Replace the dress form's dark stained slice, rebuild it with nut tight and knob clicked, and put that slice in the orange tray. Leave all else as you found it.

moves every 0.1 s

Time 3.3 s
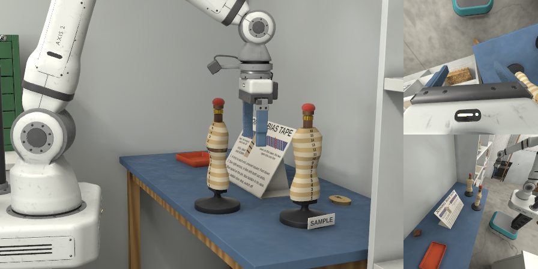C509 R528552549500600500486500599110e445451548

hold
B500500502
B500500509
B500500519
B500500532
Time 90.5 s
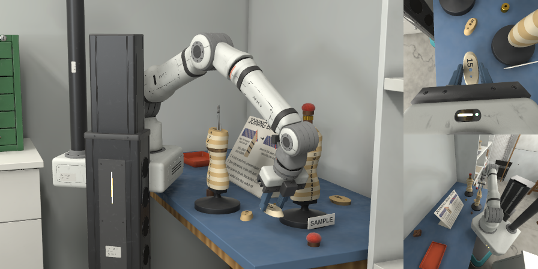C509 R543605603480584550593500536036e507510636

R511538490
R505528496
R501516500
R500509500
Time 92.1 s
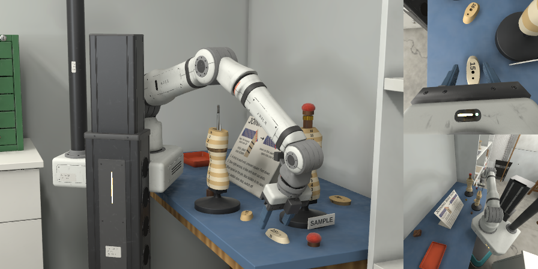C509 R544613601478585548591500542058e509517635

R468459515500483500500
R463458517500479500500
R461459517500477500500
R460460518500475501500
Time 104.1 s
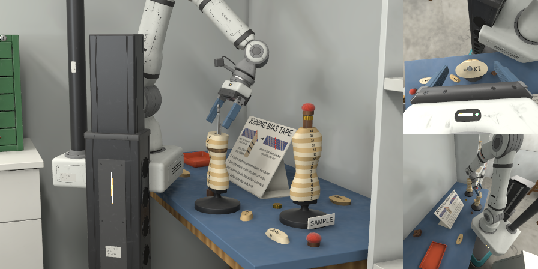C509 R510560661451585481465500594110e474451700

R501518500
R501519500
R501514500
R500507500
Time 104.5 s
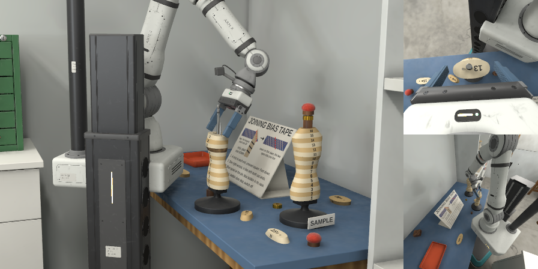C509 R511567661451585481464500593110e478452698

hold
R500500500
R500500501500500500460
R500500500500500500460
R500500500500500500460
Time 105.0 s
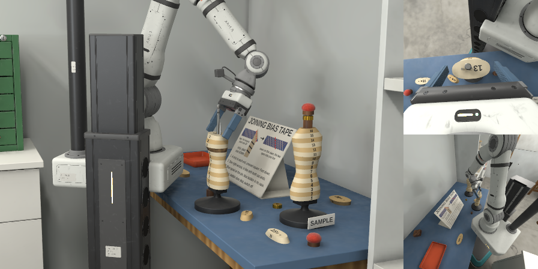C509 R511568661451585481464500593107e479452698

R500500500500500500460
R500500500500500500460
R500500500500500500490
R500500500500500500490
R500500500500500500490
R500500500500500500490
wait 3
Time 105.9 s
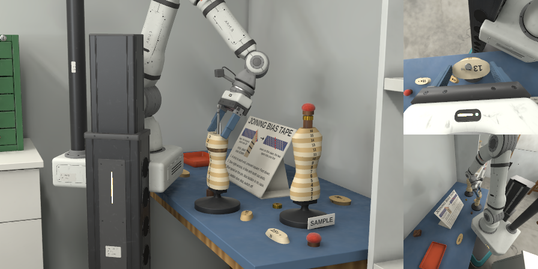C509 R511568661451585481464500593089e479452698

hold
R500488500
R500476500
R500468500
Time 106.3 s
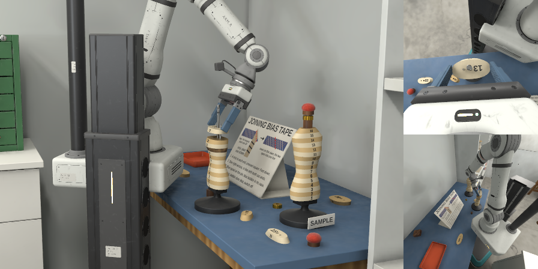C509 R511562661451585481464500593089e475451699

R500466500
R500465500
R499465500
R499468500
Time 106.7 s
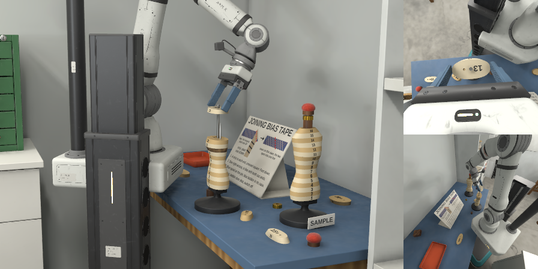C509 R511549661451585481464500593091e467449703

R500473500
R500484500
hold
hold
hold
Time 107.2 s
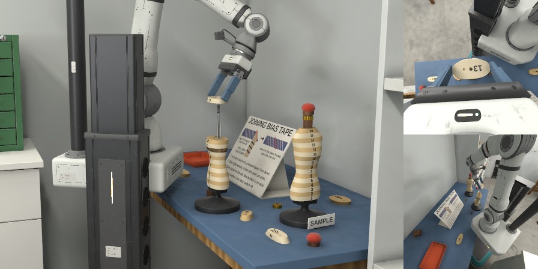C509 R511542661451585481464500593089e463448704

R514499503
R530499505500499500500
R545503506500497500500
R551510505500496500500
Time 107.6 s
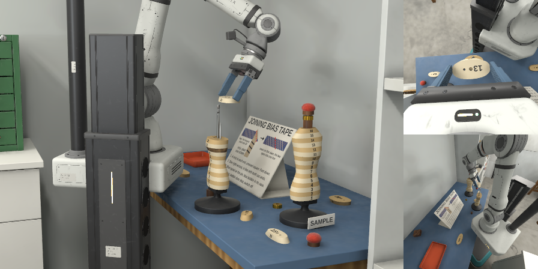C509 R519541662451585480463500593089e472450702

R553516504500496500500
R553522503500495500500
R551527502500495499500
R548530502500495499500
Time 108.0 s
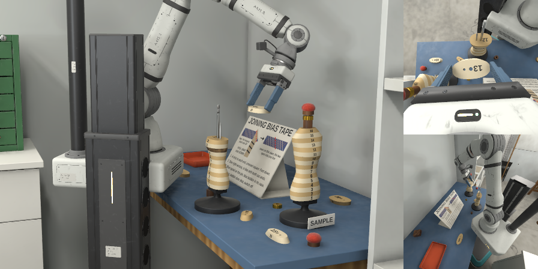C509 R543550663452584477457500590089e491457699

R546533501500495499500
R544536501500494499500
R542539501500494499500
R540542501500494500500
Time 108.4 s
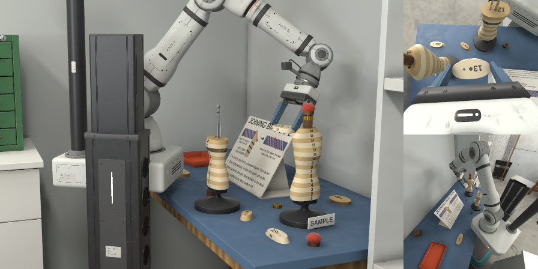C509 R561565664454585474450500587089e510468697

R537544501500494500500
R534546501500495499500
R530548502500495499500
R527550502500495499500
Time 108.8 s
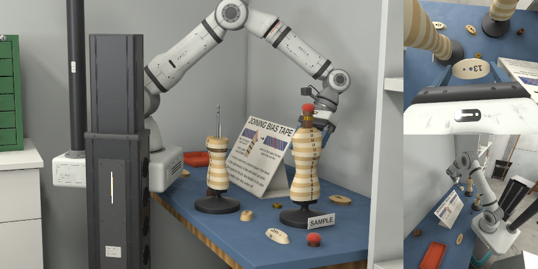C509 R574581664455585471445500583089e525482696

R522553502500495499500
R516554503500496499500
R509555504
R504552504
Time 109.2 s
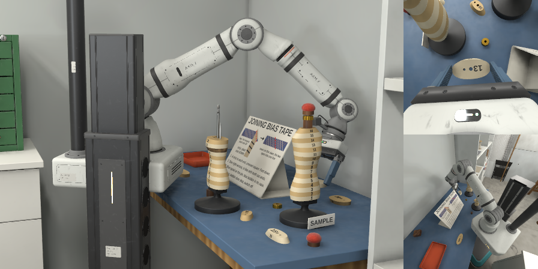C509 R582603665457585468440500580089e536497696

R501542502
R500529501
R500517500
R500509500
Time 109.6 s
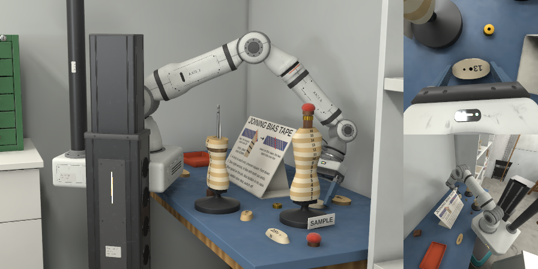C509 R583620666458585468439500580089e540506696

hold
R500502500
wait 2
R500501500500500500516
R500500500500500500520
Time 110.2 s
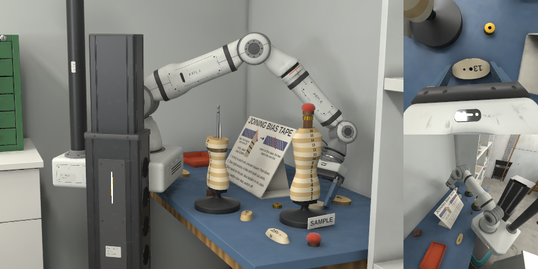C509 R583620666458585468439500579089e540506696

hold
hold
hold
R500497499
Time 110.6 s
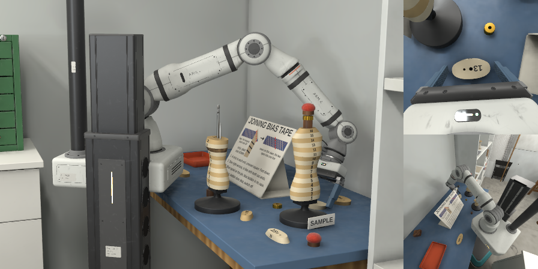C509 R583620666458585468439500579109e540506696

R501484498
R503468496
R504453494500501500500
R502446492500502500500
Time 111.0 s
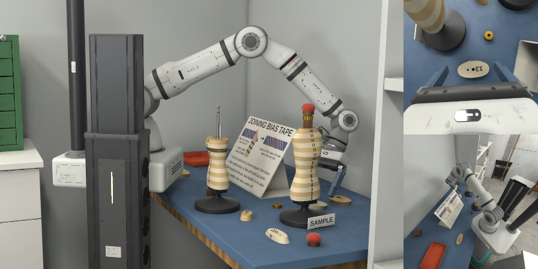C509 R584609664458585468440500580109e537500695

R496443493500503500500
R486444495500504500500
R475448499500505500500
R466452501500506501493
